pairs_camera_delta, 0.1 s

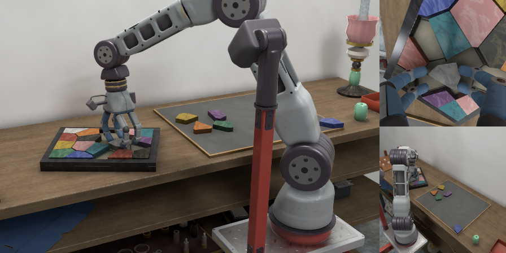R -189 44 1430, 7 96 26, -59 -17 79, 56, tips 18 -36 135, 18 36 135, -18 36 135, -18 -36 135. Camera 620, 1 -93 -38

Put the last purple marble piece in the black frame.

position x=+6 y=+4 z=-12 rotation rx=+0.0 ry=-0.1 rz=+0.0 grip=+1 thumb thumb_x=+0 thumb_y=+0 thumb_z=+0 index index_x=+0 index_y=+0 index_z=+0 middle middle_x=+0 middle_y=+0 middle_z=-1 ring ring_x=+0 ring_y=+0 ring_z=+1
